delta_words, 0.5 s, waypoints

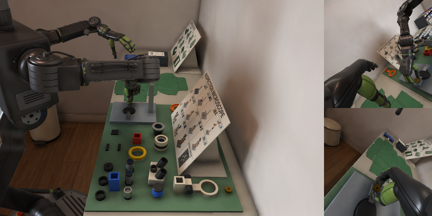R -127 721 1182, 0 100 -1, 1 1 100, 17, tips 15 32 124, 23 64 125, 6 64 124, -10 41 57, -21 40 52. L -177 522 1330, 44 86 -24, -76 50 40, 96, tips 15 12 123, 21 -106 124, 4 -106 125, -13 -107 122, -28 -104 102. Base. Camera 778, 3 54 84, 100 -6 0

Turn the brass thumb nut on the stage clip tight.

R away 1 tipaway 1 cw 54 close 15t503518494i499491497m501492497r500502499l500501499 L right 0 tipaway 0 B500500500
